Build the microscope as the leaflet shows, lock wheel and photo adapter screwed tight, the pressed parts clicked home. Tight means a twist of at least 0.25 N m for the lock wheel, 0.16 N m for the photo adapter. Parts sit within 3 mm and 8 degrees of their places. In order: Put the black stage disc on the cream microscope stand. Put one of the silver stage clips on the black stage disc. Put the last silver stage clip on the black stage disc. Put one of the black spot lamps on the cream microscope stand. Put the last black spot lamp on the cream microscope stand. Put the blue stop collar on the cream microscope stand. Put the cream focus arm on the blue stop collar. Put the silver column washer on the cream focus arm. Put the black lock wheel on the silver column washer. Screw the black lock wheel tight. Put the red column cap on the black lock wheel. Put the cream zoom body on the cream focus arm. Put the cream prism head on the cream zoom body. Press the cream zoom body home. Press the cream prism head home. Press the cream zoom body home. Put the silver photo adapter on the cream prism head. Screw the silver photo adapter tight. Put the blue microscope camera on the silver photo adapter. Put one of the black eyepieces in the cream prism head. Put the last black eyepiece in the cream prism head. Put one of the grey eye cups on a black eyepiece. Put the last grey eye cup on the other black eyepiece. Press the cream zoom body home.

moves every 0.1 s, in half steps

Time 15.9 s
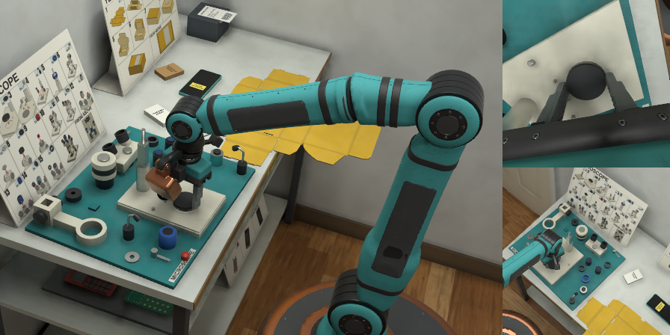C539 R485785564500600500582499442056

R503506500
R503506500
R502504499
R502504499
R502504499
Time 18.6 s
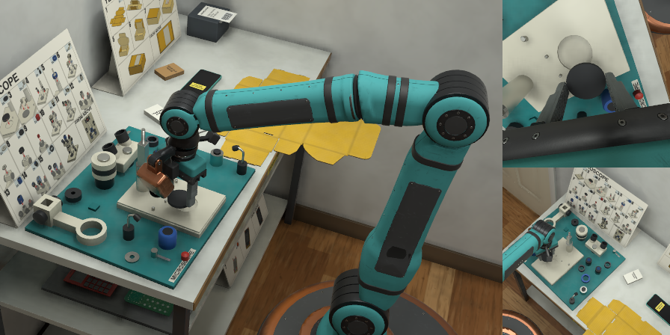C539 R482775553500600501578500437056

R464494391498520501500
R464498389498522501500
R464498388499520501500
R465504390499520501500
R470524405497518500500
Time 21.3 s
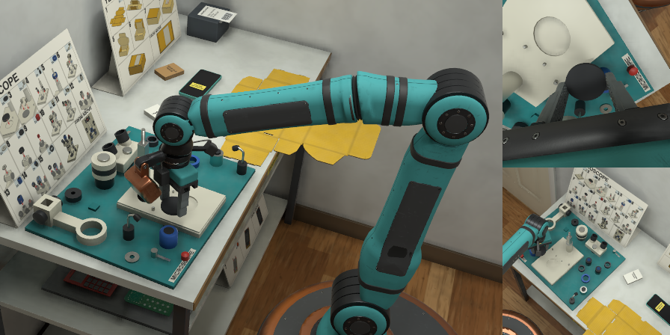C539 R480774548500600499564499423056

R539506603
R534512593
R526528571
R517540545
R508546522
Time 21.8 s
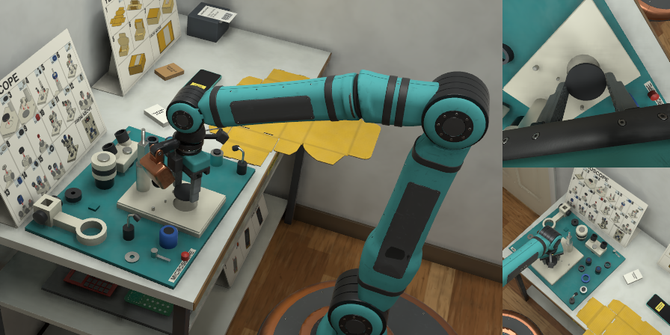C539 R486779563500600499564499423056

R504538508
R502524501
hold
hold
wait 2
R500500500
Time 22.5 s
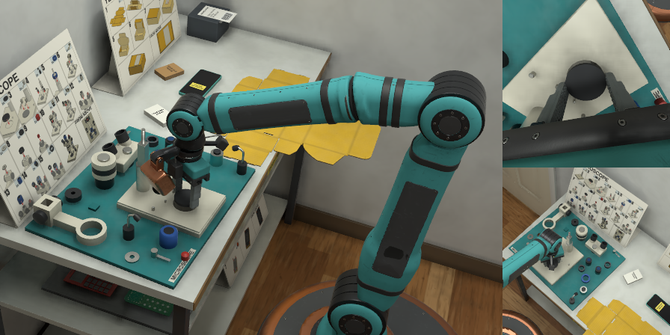C539 R486783564500600500564499423056

R499504502
R499508502
R499512502
R500512500
R501510498
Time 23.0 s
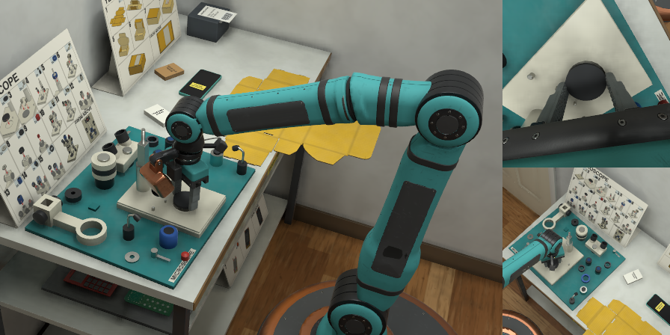C539 R485785564500600500564499423056

R501508498
R501506498
R503506500
hold
hold
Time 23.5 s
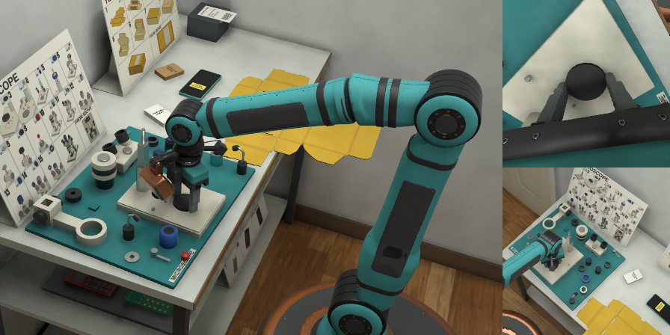C539 R485787564500600500564500423056

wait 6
R503500500500500500515
R503500500500500500512
hold
hold
R500500500
hold
hold
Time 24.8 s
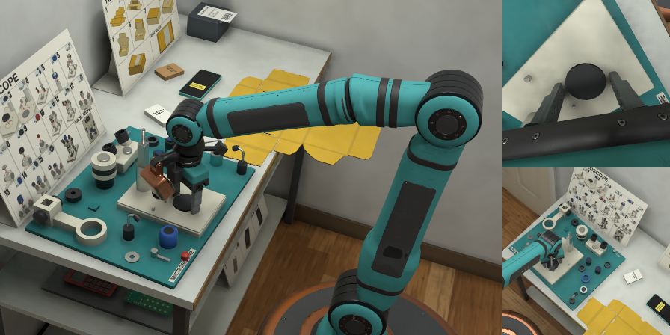C539 R486787564500600500564500423068

R500488500
R500474500
R501452498
R499438489
R489440463
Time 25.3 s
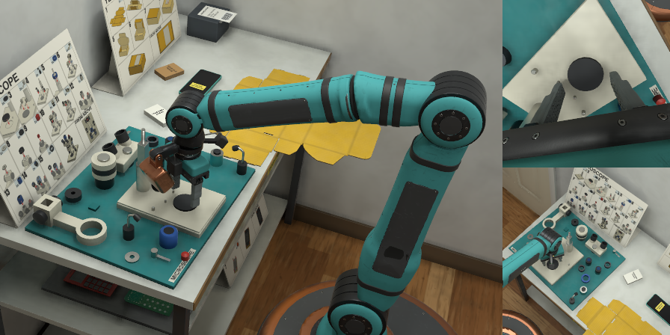C539 R485780563500600500564500423068

R478454432500500500460
R470472408
R465486395
R466496391
R464498390
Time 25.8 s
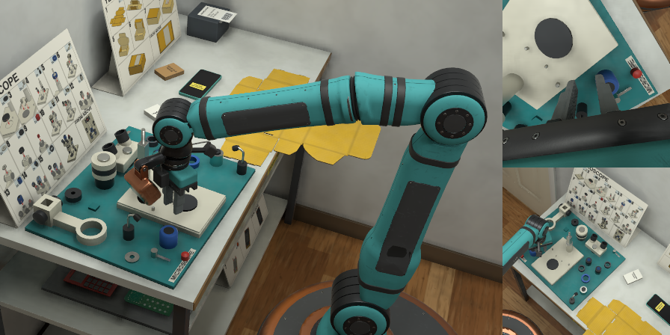C539 R479775545500600500564500423028

R464500390
R465504392
R472524406
R479544425
R487558453
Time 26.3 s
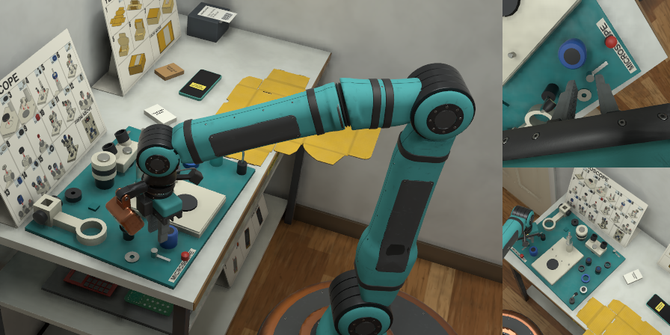C539 R472780526500600500564500423028

R494564476
R499554492
R501542498
hold
R502512501
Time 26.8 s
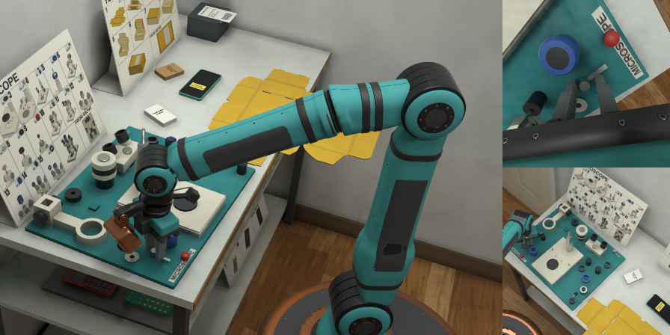C539 R472789524500600500564500423028

hold
hold
hold
R499498502
R499498502500500500472
hold
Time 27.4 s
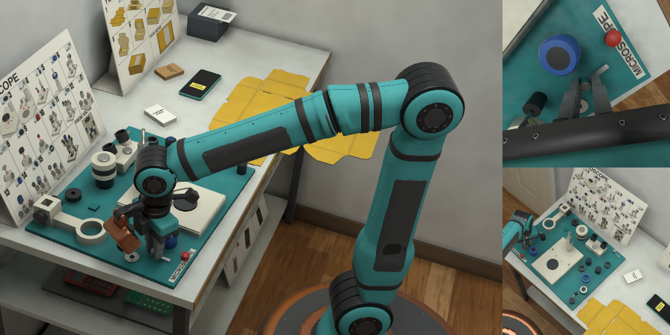C539 R471790524500600500564500423014

hold
R502496501
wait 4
R502496501
hold
hold
R502484501
R502470501
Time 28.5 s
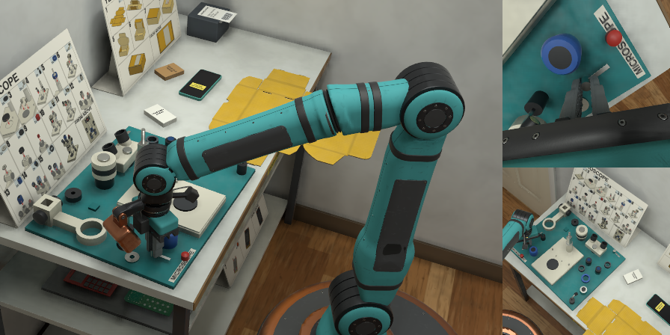C539 R471788524500600500564500423014

R503450503
R505438509
R517440535
R530450564
R542468590
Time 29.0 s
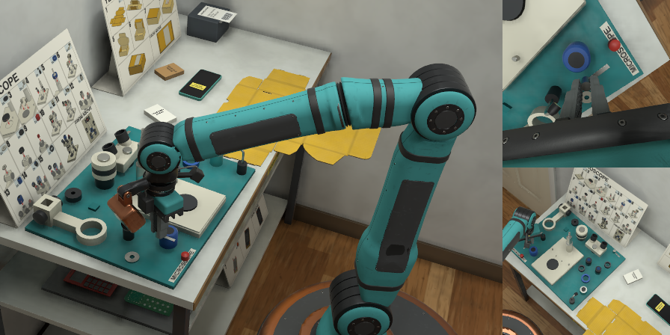C539 R474778530500600499564499423014

R548484605
R548494611
R549498613
R542500615
R533504616
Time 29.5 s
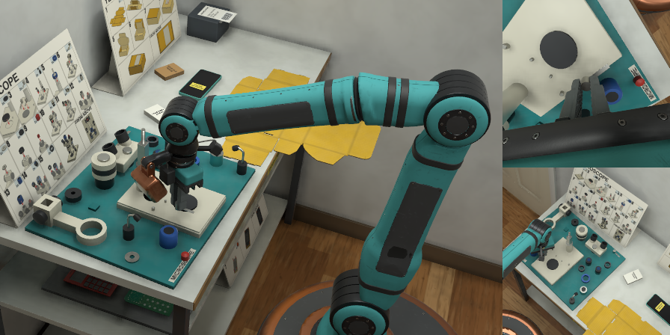C539 R483777553500600499564499423014

R520508613
R505512606
R484512585
R468514564
R462516539
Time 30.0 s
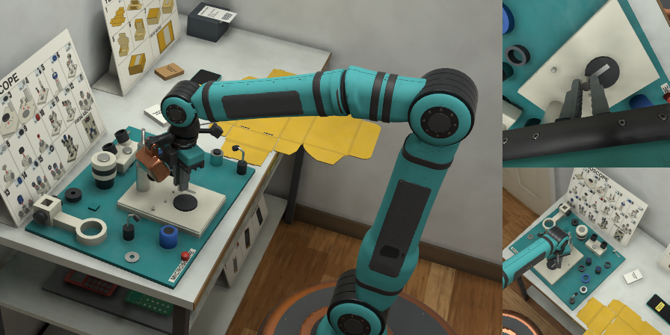C539 R481780571500600499564499423014

R469514521
R482510509502498501500
hold
hold
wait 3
R501500498
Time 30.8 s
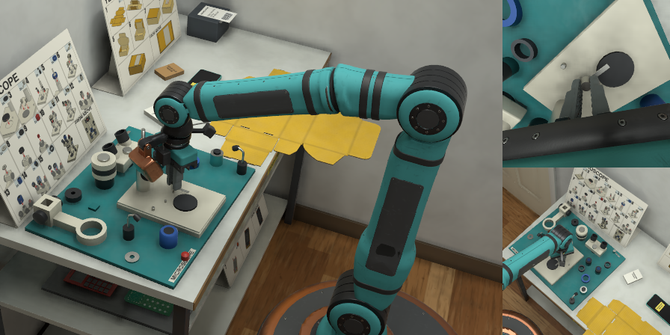C539 R478781573500600500565500424014

R500502500
R500506500
R500508500
R501508498
R501508498
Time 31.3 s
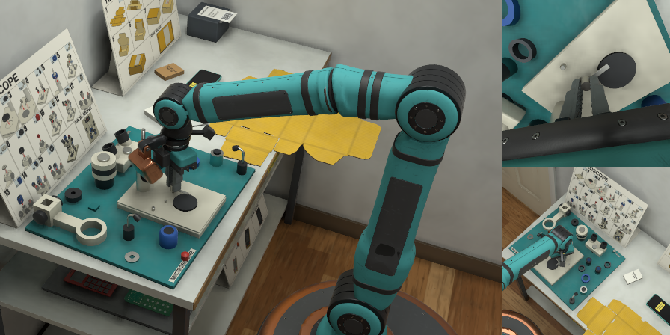C539 R478783573500600500565500424014

R501508498
R503508500
R503508500
R503506500
R503506500
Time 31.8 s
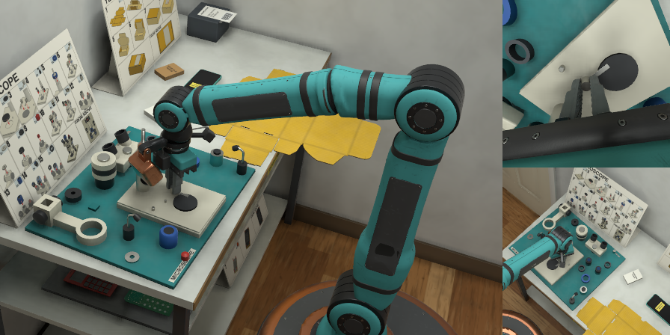C539 R478785573500600500565500424014

R503508500
R503510500
R503512500
R501516498
R501518498
R500498500
R503498500
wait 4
R504496498
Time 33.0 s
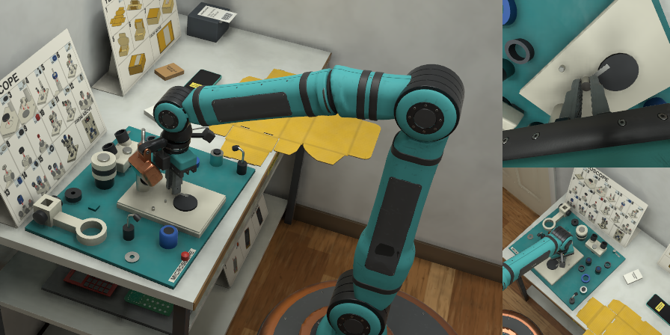C539 R478785573500600500565500424014

R504494498
R504492498
hold
R504490498
R501494498
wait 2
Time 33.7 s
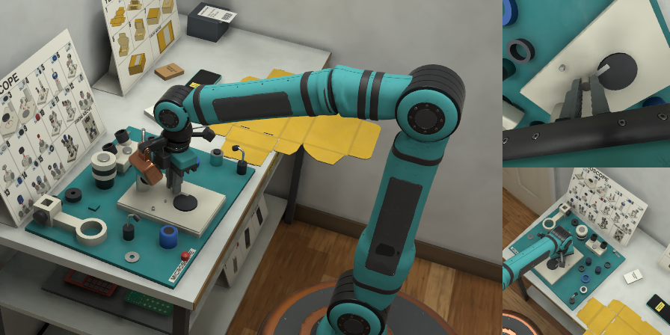C539 R478784573500600500565500424014

hold
R501494498
R503490500
R503488500
R503488500
hold
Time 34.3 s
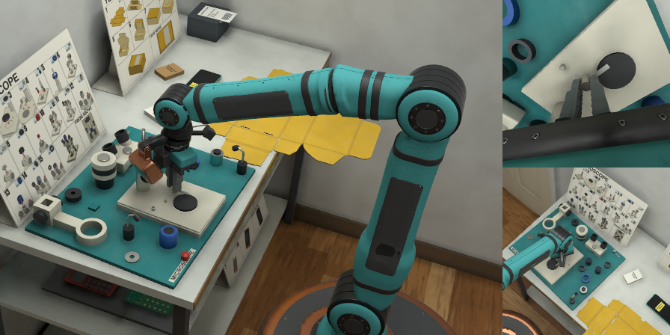C539 R478783573500600500565500424014

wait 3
R501498498
hold
R498500499
R500504500
R500506500
R501506498
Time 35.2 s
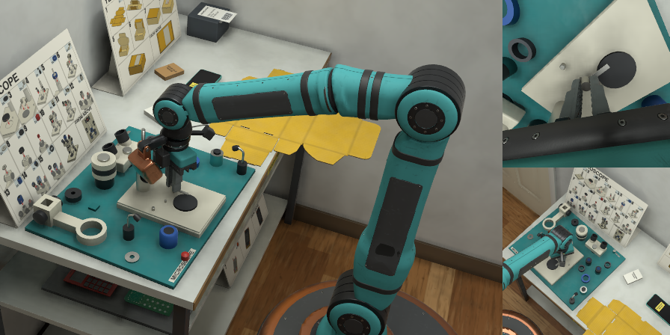C539 R478783573500600500565500424014

R501506498
R501506498
R503506500
R503506500
R501506498
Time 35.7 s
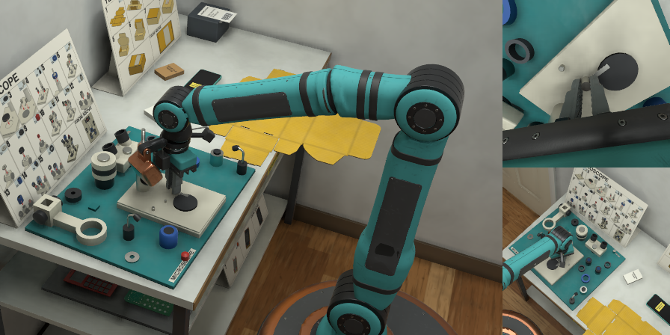C539 R478785573500600500565500424014

R501508498
R501510498
R501512498
R501516498
R501518498
R501520498
R501524498
R501498498
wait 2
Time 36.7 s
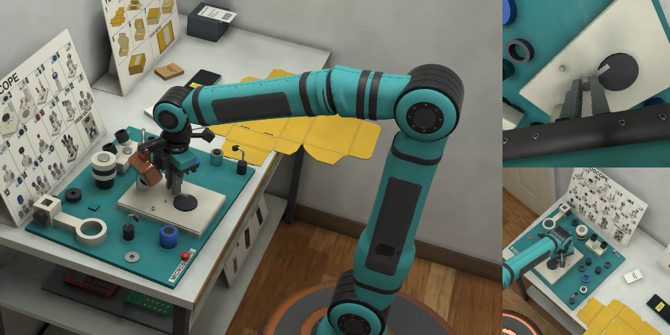C539 R478785573500600500565500424014

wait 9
R501496498
hold
hold
hold
hold
hold
hold
hold
R501496498500500500515
hold
hold
hold
hold
hold
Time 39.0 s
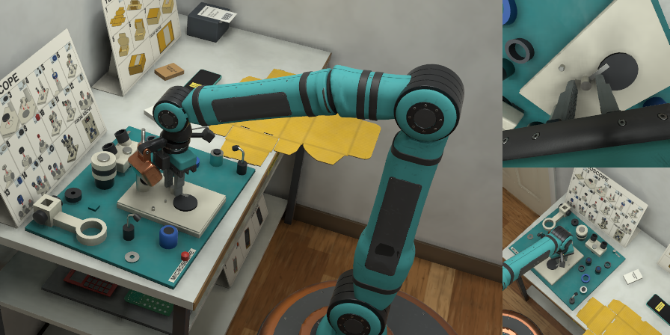C539 R478784573500600500565500424029

R501486498
R503472500
R511452499
R525442498500502500500
R552438497500504500500
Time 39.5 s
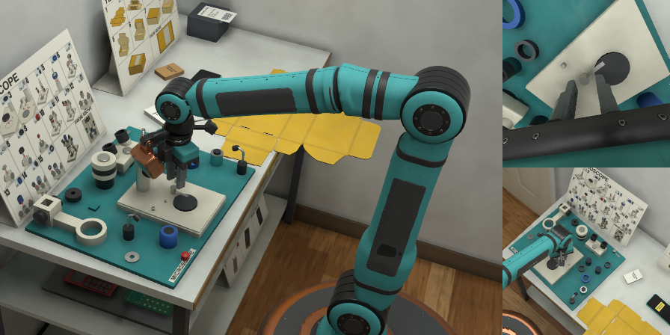C539 R480778573500600500564500423029

R574440499500508500500
R576448519500520500500
R562458541500532500500
R538472559500542500500
R518480569500548500500
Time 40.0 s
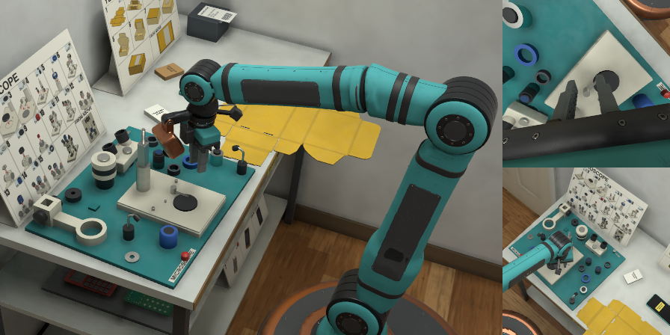C539 R492769579500600500549500413029

R506486571500550500500
R499488572501550498500
R494490569501548498500
R489492568501548498500
R485492564502548501500
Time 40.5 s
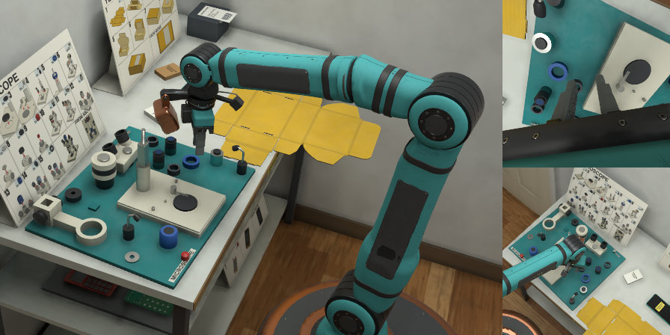C539 R491767593500600499516499401029

R481494562502550500500
R476494557502550500500
R471496552500548500500
R465498547500548500500
R461498543502548500500
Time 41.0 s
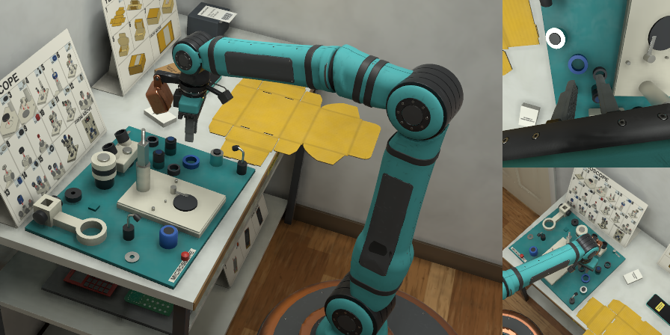C539 R485766605500600499482499402029

R458500541502550500500
R453502539502550500500
R450504534501548502500
R446504531501548502500
R443504529501548502500
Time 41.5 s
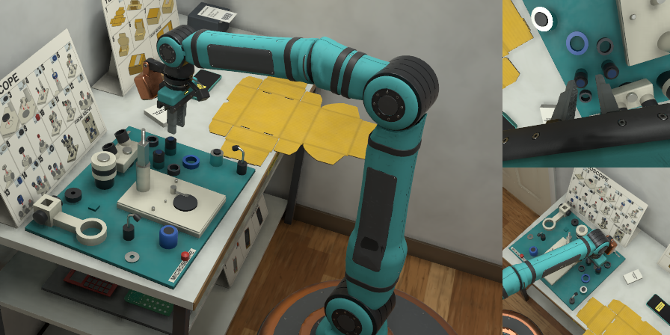C539 R475767612500600500449500414029

R440504528500548500500
R439504527500548500500
R440504527500550500500
R441502527500550500500
R442504526500550500500
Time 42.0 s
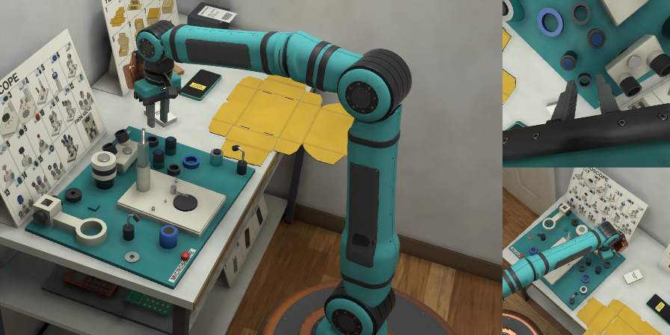C539 R462768618500600499423500437029

R441504528502548501500
R440504530502548501500
R438504529502548501500
R439506527500548500500
R436516527500548500500
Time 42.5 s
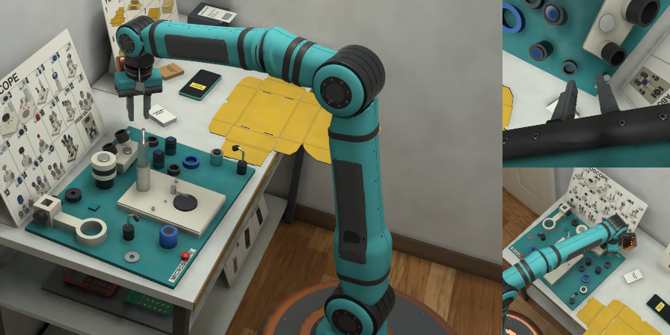C539 R449770624500600500406500466029

R436528526500546500500
R443550522502534501500
R455570514502520500500
R472576507
R486572502
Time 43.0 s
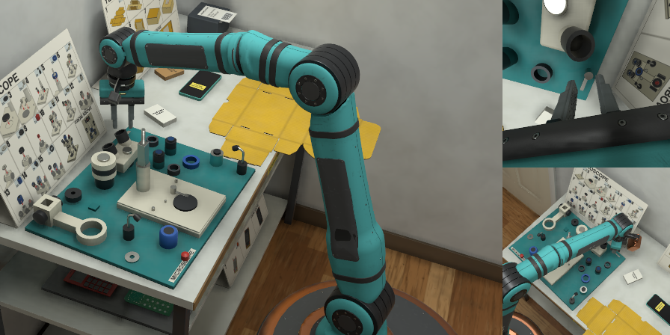C539 R439782628500600500401500485029

R494556501
R498544500
R500526498
R502510498
hold
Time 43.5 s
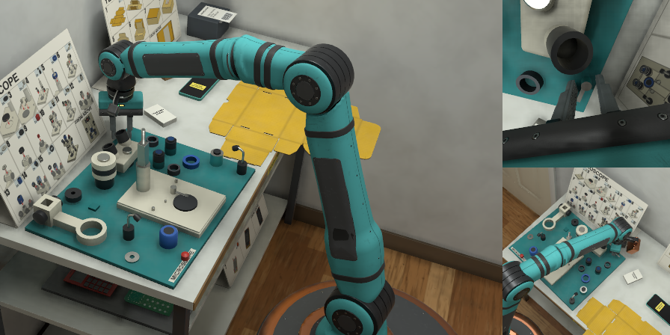C539 R439789628500600500401500485029

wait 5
R501496496
hold
hold
hold
hold
R500500500
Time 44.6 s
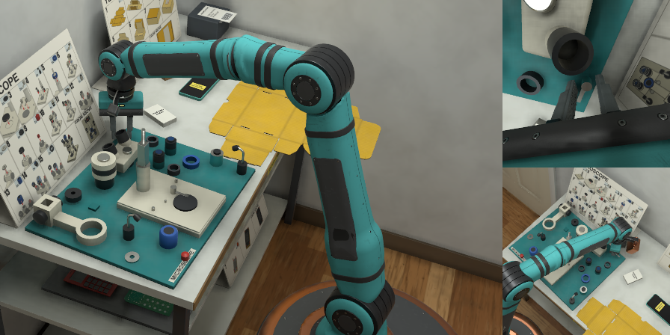C539 R439789628500600500401500485029

R500500500500500500471
hold
hold
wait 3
R502486498
R502472498
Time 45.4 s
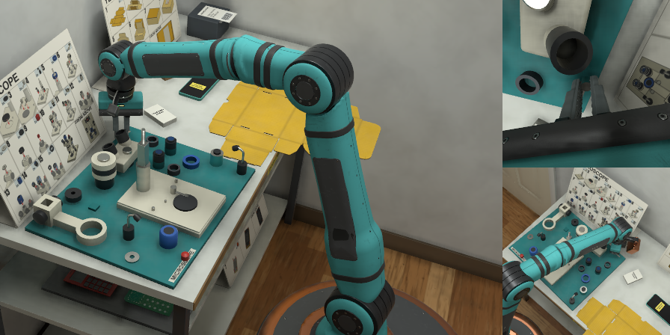C539 R439790628500600500401500485014

R502450498
R506434499
R527422498
R551418496500502500500
R573424489500510500500
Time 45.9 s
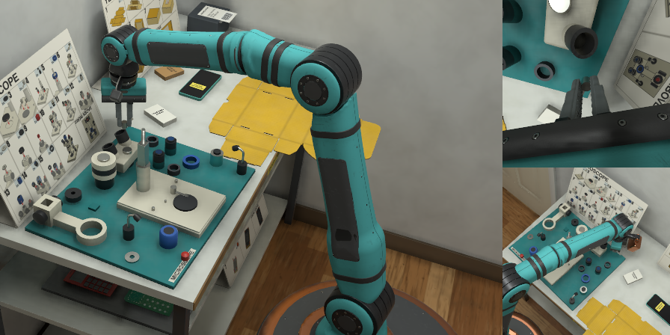C539 R442778628500600500401500485014

R584434482500520500500
R582456475500532500500
R576472470500540500500
R564486466500544500500
R556494464500546498500
